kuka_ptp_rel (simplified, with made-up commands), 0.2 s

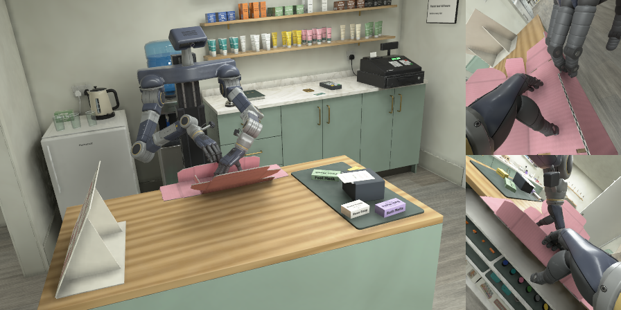R joints 26 42 -69 107 10 -71 37, 530 -4 910, 32 11 -94, 88 32 34, 73, tips 15 3 125, 21 92 126, 4 92 126, -12 89 122, -28 94 107. L joints 2 74 -43 25 76 -77 -69, 658 26 875, 2 -2 -100, -17 99 -3, 96, tips 16 10 123, 21 -104 125, 4 -106 125, -13 -105 122, -28 -103 103. Torso joints 528. Base. Camera 2133 -307 1555, -91 22 -35, 27 96 -8

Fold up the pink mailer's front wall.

R: PTP_REL {A1 7.26, A2 -10.24, A3 -8.52, A4 5.89, A5 -14.78, A6 5.06, A7 2.71}
R: GRIP(74.3)
R: SET_thumb({thumb_x -0.3, thumb_y -6.5, thumb_z -0.2})
R: SET_index({index_x 0.0, index_y 7.2, index_z -0.5})
R: SET_middle({middle_x 0.0, middle_y 7.3, middle_z -0.9})
R: SET_ring({ring_x 0.5, ring_y 7.3, ring_z -0.3})
R: SET_little({little_x 0.0, little_y 4.5, little_z -1.9})
L: PTP_REL {A1 -0.09, A2 0.12, A3 0.04, A4 -0.33, A5 0.05, A6 0.00, A7 -0.17}
L: GRIP(84.5)
L: SET_middle({middle_x 0.8, middle_y 1.0, middle_z 0.7})
